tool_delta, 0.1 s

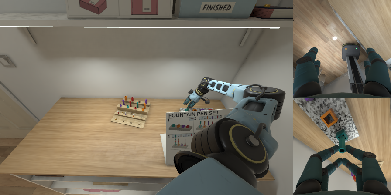R 294 579 581, -30 94 17, -51 0 -86, 10, tips 19 -13 130, 19 13 130, -19 5 130, -19 -5 130. L -477 298 80, 0 100 0, 70 0 72, 112, tips 19 66 131, 19 -66 131, -19 -66 131, -19 66 131. Base. Head -46 41. Camera 684, 0 66 75, 100 0 0

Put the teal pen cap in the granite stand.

R501500505500500500490t500511496i500482491m500484491r500516491 L500500500 B500500500 E500500
